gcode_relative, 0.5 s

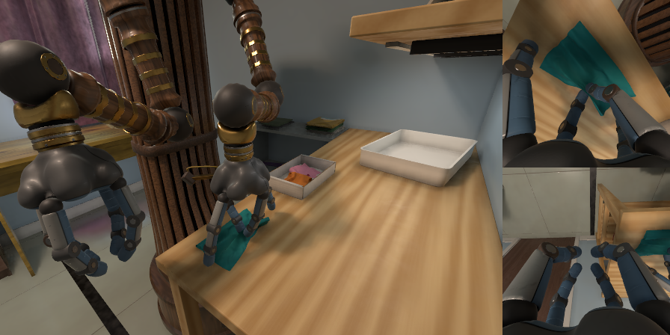R 451 -486 909, 25 0 -97, 67 72 17, 32, tips 0 -26 179, 26 0 178, 0 26 179, -26 0 179. L 510 -225 831, 2 1 -100, -100 -7 -2, 0, tips 0 12 181, 116 0 177, 0 -7 181, -116 0 177. Base. Camera 825 -540 1178, -62 68 -40, 75 66 -4

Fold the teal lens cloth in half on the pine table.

T1 G91 G1 X0.0 Y0.0 Z0.0 A0.0 B0.0 C0.0 S32.2
T2 G91 G1 X33.4 Y-0.8 Z2.3 A0.1 B-0.8 C-1.4 S0.0
